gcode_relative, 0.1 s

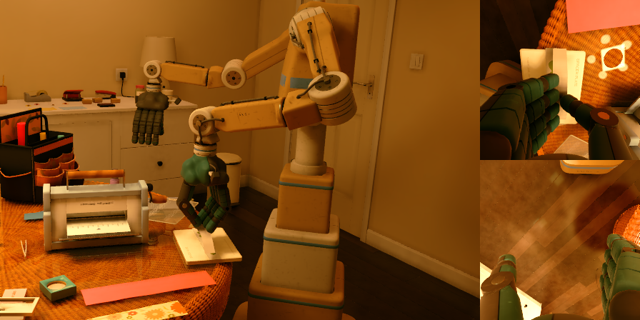R 662 -241 887, 0 0 -100, 0 100 0, 156, tips 0 -96 181, 43 93 184, 14 93 184, -14 93 184, -43 93 184. L 255 511 842, 1 1 -100, 86 50 1, 0, tips 0 14 180, 43 -12 184, 14 -12 184, -14 -12 184, -43 -12 184. Camera -71 1832 1362, 17 -95 -25, -98 -19 6

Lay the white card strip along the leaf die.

T1 G91 G1 X-0.6 Y-0.3 Z0.3
T2 G91 G1 X-4.3 Y-6.5 Z-6.8 A0.1 B-0.4 C-0.6 S0.0
